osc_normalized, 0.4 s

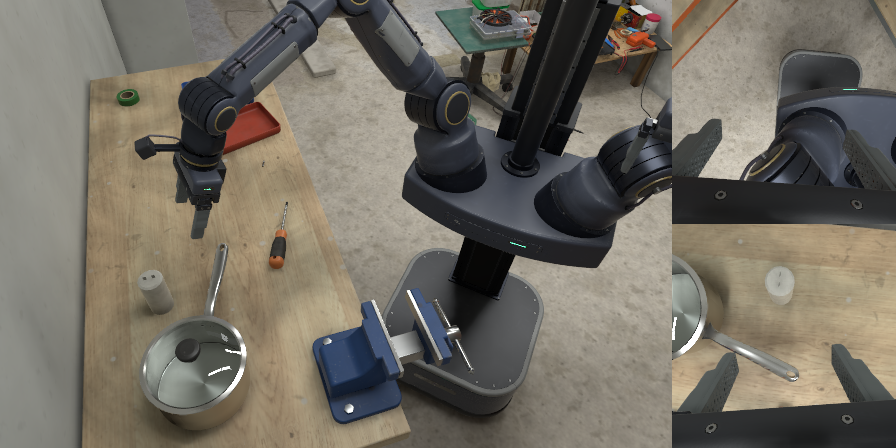R 548 -488 1028, 27 -21 -94, -57 -82 2, 84. L 192 223 1138, 0 -1 -100, 0 -100 1, 110. Camera 953 21 1691, -58 -30 -76, -47 88 0

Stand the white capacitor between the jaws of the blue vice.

[0.324, -0.196, -0.379, -0.036, -0.102, -0.177, -0.53, -0.016, 0.032, 0.003, 0.000, 0.000, 0.000, -1.00]
